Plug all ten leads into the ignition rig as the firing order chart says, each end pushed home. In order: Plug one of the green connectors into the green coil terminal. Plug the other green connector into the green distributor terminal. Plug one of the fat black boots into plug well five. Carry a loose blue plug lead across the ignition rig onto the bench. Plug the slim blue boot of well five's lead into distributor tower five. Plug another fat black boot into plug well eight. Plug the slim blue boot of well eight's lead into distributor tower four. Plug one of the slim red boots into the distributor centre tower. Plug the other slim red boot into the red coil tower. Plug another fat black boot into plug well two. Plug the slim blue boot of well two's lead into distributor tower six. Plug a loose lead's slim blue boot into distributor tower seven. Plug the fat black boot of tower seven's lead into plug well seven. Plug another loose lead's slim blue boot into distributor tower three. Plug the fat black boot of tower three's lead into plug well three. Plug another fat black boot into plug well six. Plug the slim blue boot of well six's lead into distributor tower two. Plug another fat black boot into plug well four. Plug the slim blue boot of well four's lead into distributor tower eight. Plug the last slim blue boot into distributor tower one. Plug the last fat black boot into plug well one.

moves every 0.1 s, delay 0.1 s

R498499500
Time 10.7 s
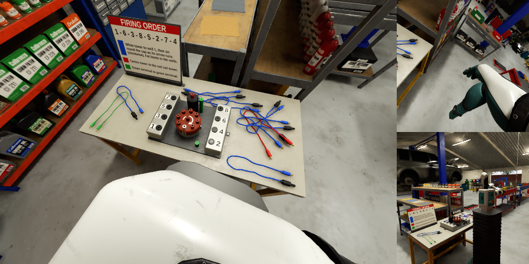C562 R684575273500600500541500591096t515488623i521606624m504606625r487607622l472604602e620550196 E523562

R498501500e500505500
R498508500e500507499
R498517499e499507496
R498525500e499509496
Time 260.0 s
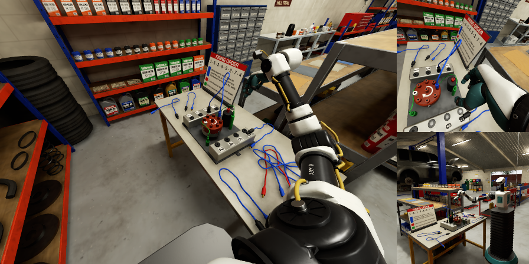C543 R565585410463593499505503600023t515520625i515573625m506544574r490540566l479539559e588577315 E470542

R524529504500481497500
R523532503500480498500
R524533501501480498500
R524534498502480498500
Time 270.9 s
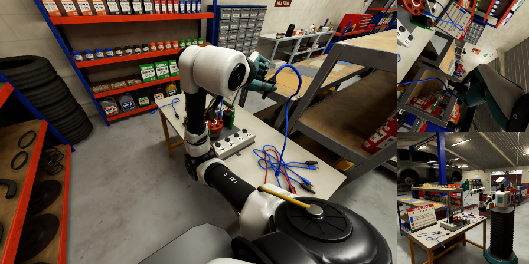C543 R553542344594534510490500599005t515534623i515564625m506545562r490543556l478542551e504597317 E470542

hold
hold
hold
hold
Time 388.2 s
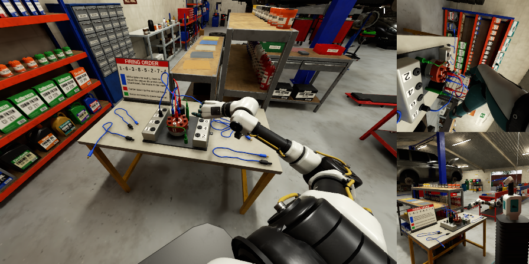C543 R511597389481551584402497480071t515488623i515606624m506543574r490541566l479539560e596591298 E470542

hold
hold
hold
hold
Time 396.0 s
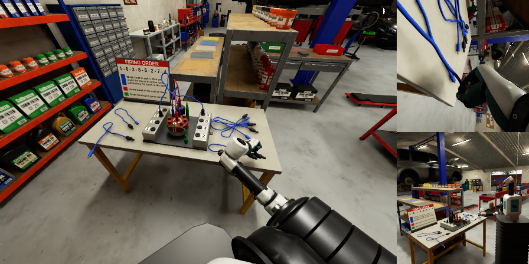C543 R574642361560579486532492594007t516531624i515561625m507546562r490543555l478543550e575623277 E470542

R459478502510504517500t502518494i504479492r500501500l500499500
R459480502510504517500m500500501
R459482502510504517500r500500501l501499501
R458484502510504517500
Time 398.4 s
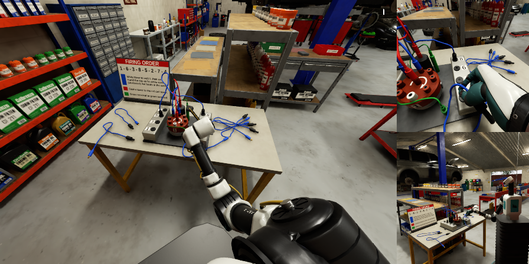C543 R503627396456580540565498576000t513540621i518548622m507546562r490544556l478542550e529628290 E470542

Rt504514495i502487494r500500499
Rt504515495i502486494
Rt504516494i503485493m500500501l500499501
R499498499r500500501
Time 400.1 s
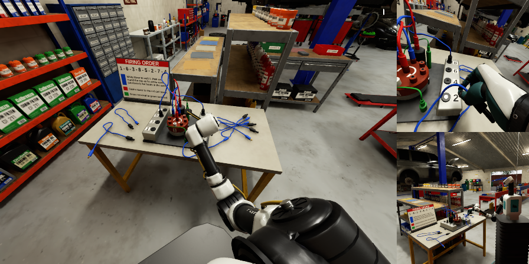C543 R513622390482592534548478585000t514539623i517548624m507546562r490544556l478542550e533628290 E470542

R516491489499492481500
R516490489499492481500t503517494
R516491489498493481500
R516491489498493481500i503485492
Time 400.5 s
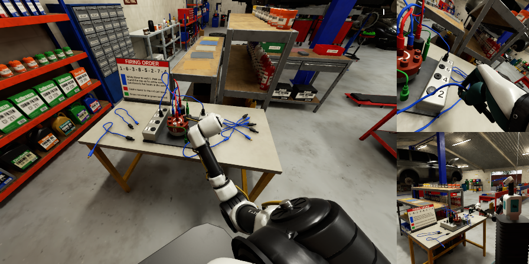C543 R521619386504595531531469590000t513539623i517548624m507546562r490544556l478542550e535629289 E470542

R516492489498493481500t504518493i503484492
R516493490498493481500
R516493490498493480500
R516493490498493480500t505522490i504480489
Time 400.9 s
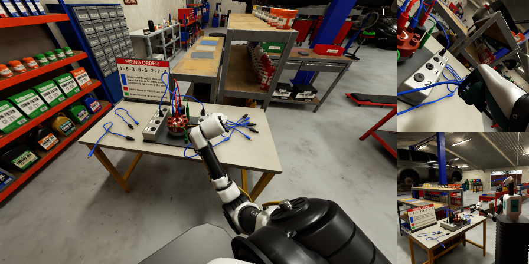C543 R529617382526592529513467593000t513539623i518548624m507546562r490544556l478542550e537629288 E470542

R516494491497493481500t505526488i504476486
R510496494498495487500t506530485i506472483
R504497497t507533482i507469480
Rt509537478i508466476
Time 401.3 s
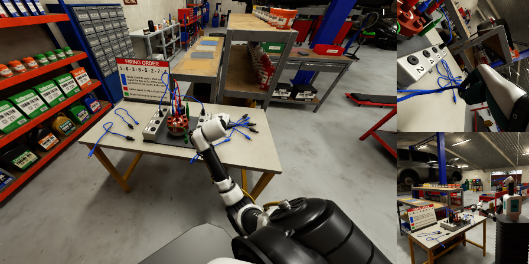C543 R534615380541587529500468595000t511541623i518546623m507546562r490544556l478542550e540630286 E470542

Rt509535480i507468478
Rt510526488i505478486m500500499r500500499l500501499
Rt509516493i503486492m500500498r500501498
Rt508513496i502490495m500500499r500500499
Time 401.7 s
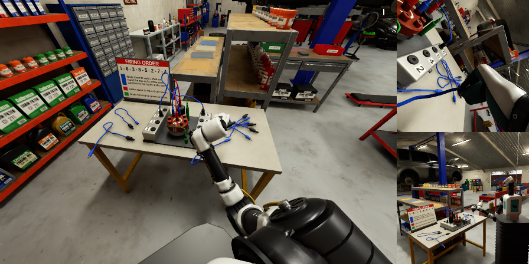C543 R534615380541587529500468595000t509544621i518542622m507546561r490544555l478542550e540630286 E470542

Rl500500501
Rm500500501
hold
Rr500500501
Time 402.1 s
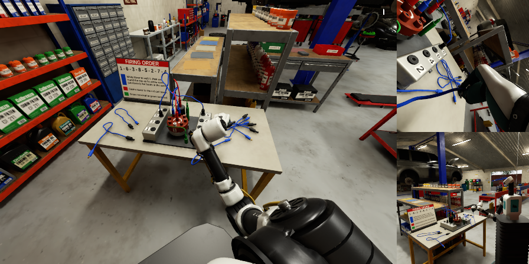C543 R534615380541587529500468595000t508544621i518543623m507546562r490544555l478542550e540630286 E470542

hold
hold
Rm500499501
hold
R504501498499501501500
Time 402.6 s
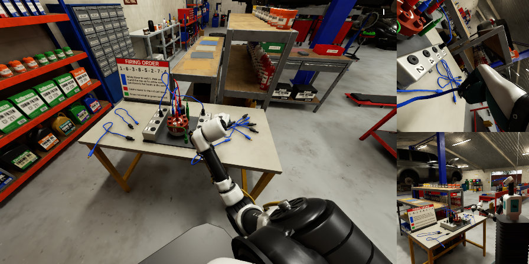C543 R534615380541587529500468595000t508544621i518543623m507545562r490544556l478542551e540630286 E470542

R511505498498502503500
R521511497497504505500
R530517496496507508500
R535520496494508509500
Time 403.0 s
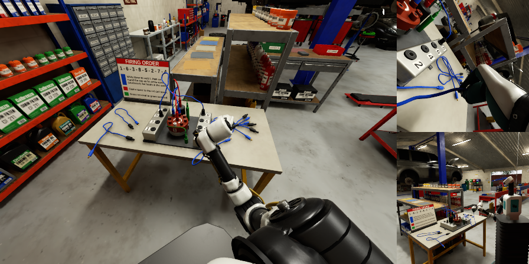C543 R541621379536590523508472596000t508544621i518543623m507545563r490544556l478542551e554628286 E470542

R536521495494508510500
R535521495494508510500
R535522496494508510500
R534523497494508509500
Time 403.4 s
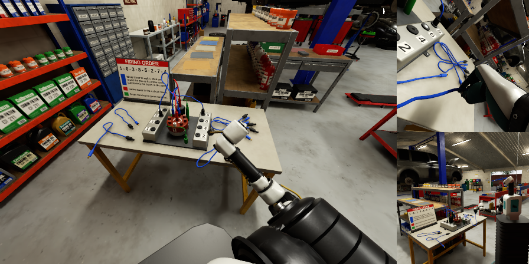C543 R555631377525596512522482596000t508544621i518543623m507545563r490544556l478542551e582616285 E470542

R533524497495507509500
R531527497495507509500
R528529497495507509500
R524532499496506508500
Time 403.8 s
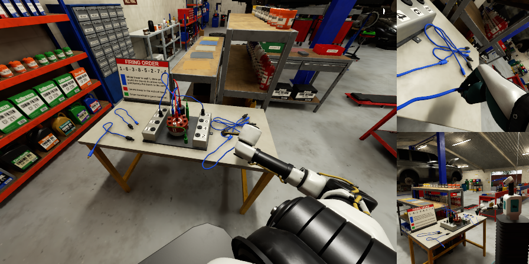C543 R568642375513599503533493594000t508544621i518543623m507545563r490544556l478542551e603592285 E470542

R519534500497505506500
R514532500497504505500
R510525500498503503500t509516493i503485492
R506514500499502502500t508512495i502489494m500500501r500499501l501499501
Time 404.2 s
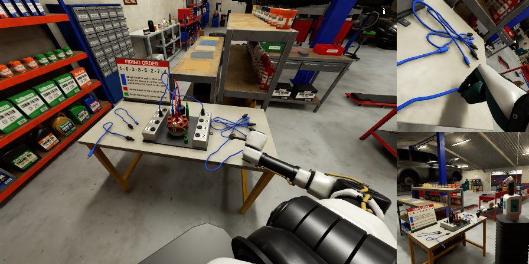C543 R574655375506600498539499592000t508544621i518543623m507545563r490544556l478542551e602595282 E470542

R502506500t507496500i499508501m499499505r500498504l501498503
Rt506477503i497527503m499498508r500497507l501498504
Rt506470504i497532504m500500507r500498508l500498505
Rt507472503i497534503m500500504l500499503
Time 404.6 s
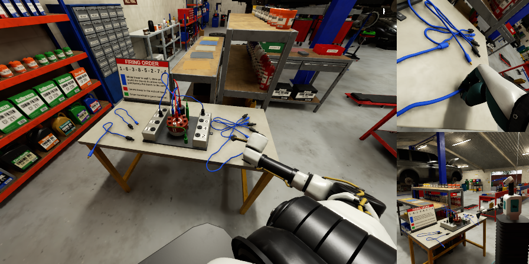C543 R575657375505600498539500592011t513527624i516564625m506543570r490541562l478540555e602597282 E470542

Rt502486500i499516500m500500502r500499503
Rt500496500m500500504r500500502l501500502
Rm500500503
hold
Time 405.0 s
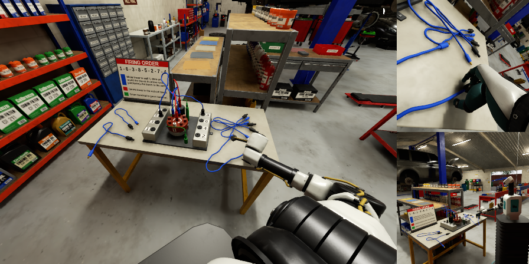C543 R575657375505600498539500592032t515514625i515579625m506543574r490540566l479539558e602597282 E470542

Rl500500502
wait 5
R500498499
hold
hold
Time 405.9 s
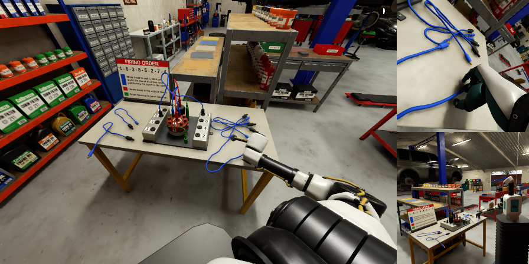C543 R575657375505600498539500592032t515514625i515579625m506543574r490540566l479539560e602596282 E470542

hold
hold
R499498500
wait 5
R497489502500497498500t500505499i500495500
R495479506500495496500
R493472511499491493500t500505500i500495500
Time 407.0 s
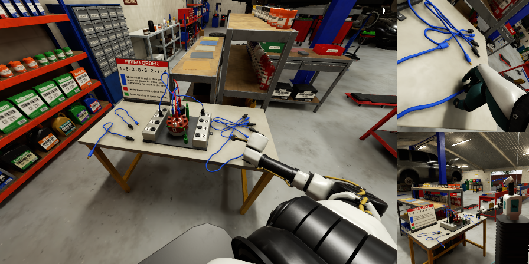C543 R575655375507600498537499593029t515516624i515577625m506543574r490540566l479539560e603593283 E470542

R490471515499487490500t500504500i500496500
R488471517498485489500t502516497i502484497m500500498r500500497l500500498
R488471517498485489500t500505499i500495499m500500499r500500499l501500500
R489470517499485489500t500497501i500503501m500500501r500500501
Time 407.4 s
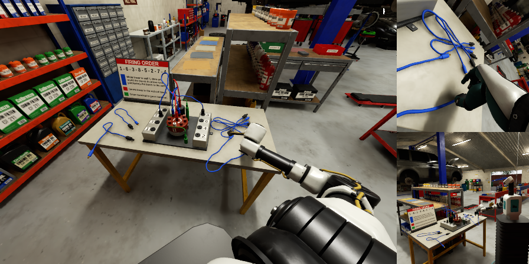C543 R572643381520598498520498598013t516527623i516566624m506543573r490540565l478539559e598598289 E470542

R489470516499485489500i499509502r500500502l500500501
R489470516499485489500m500500501
R489472515499485490500t500498500
R491477512499488492500
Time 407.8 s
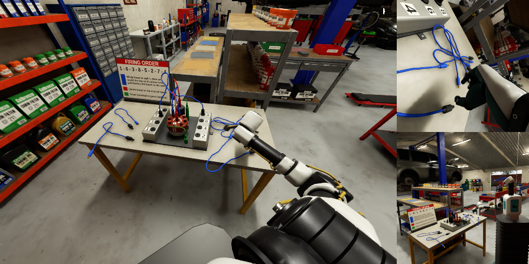C543 R569632389534594502499498600022t515521625i515573626m506543574r490540566l479539559e590603295 E470542

R493483508499492494500
R496490504500496496500
hold
hold
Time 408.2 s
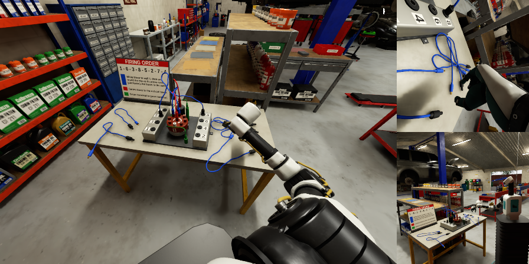C543 R567626392541591505488500599023t515520624i515573626m506543574r490540566l478539559e586605297 E470542

hold
hold
B499501499
B495507492
B487517479
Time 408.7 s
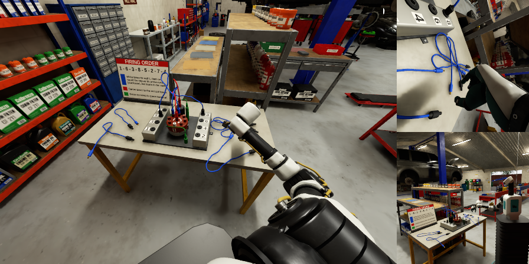C544 R567627391541591505488500599023t515520624i515573626m506543574r490540566l478539559e585605296 E470542

B480528466
B475534459
B474536457
B476532462
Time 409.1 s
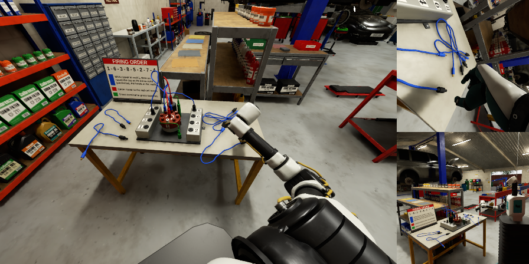C543 R566625391541591506488499599023t515520624i515573626m506543574r490540566l478539560e586604297 E470542

B483522473
B492511487
hold
hold
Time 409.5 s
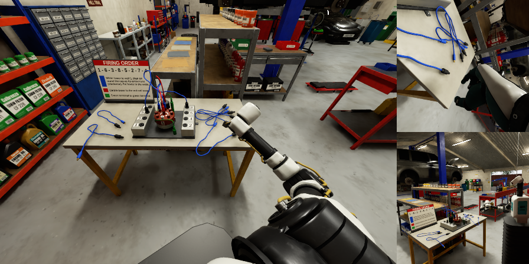C543 R568626393541591505488499599023t515520624i515573626m506543574r490540566l478539560e586605299 E470542

hold
hold
hold
hold
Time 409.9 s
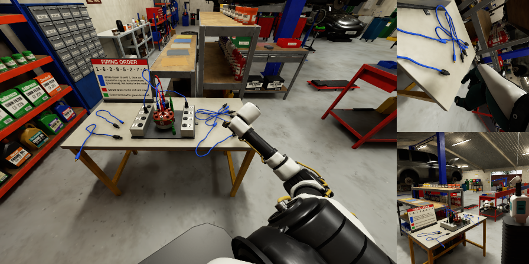C543 R567626392541591505488500599023t515520624i515573626m506543574r490540566l478539560e586605297 E470542

hold
hold
hold
hold
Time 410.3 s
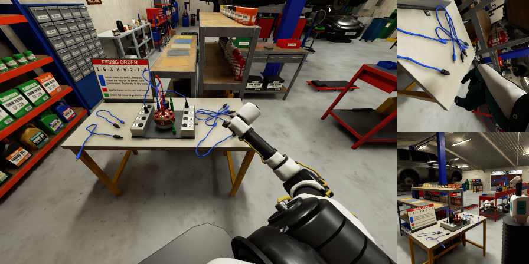C543 R567626392541591505488500599023t515520624i515573626m506543574r490540566l478539560e586605297 E470542

R497496502501497498500
R494496505502493496500
R491505509503489493500
R490514513504486491500
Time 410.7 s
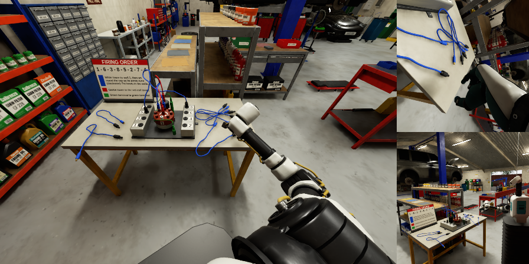C543 R565626394545589511480498598023t515520624i515573626m506543574r490540566l478539559e583607297 E470542

R490521515504484490500
R490522516505484490500
R489520516505484490500
R489518515505484490500
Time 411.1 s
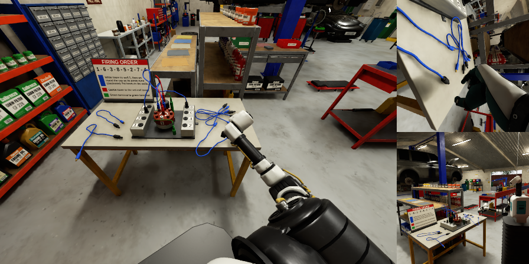C543 R562635402553581526458498591023t515520624i515573626m506543574r490540566l478539560e574615295 E470542

R489520515505484489500
R490523514505485490500
R494525511503489493500
R499522506502495497500
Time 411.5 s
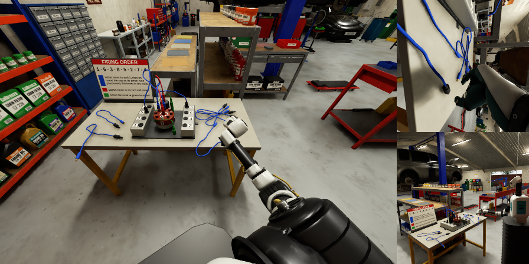C543 R559645408556572541441500581023t515520624i515573626m506543574r490540566l478539560e568619294 E470542

R500513502501498499500
hold
hold
hold
hold
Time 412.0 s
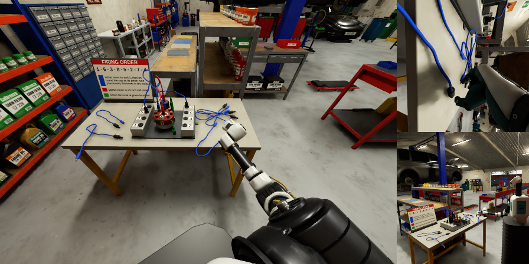C543 R559648409556571543440500580023t515520624i515573626m506543574r490540566l478539560e566620294 E470542

R500498499
R501498498
hold
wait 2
R504504503496502505500
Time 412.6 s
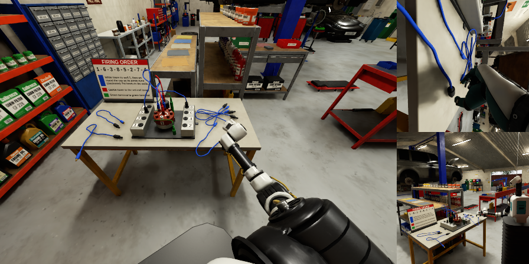C543 R559648409556571543440500580023t515520624i515573626m506543574r490540566l478539559e567620294 E470542

R509511506493504509500
R512517508495504507500
R511520506498502503500
R506513503
